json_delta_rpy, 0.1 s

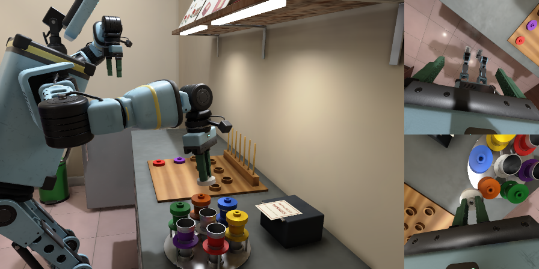R 322 -627 141, 8 -14 -99, -86 -51 0, 16. L 348 114 364, 0 0 -100, 0 -100 0, 110. Base. Camera -129 -1251 456, 56 79 -26, 82 -57 1

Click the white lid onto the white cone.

{"right": {"position": {"x": -7.8, "y": -20.3, "z": 1.3}, "rotation": {"roll": -0.5, "pitch": 0.0, "yaw": -2.3}, "grip": 0.00}}
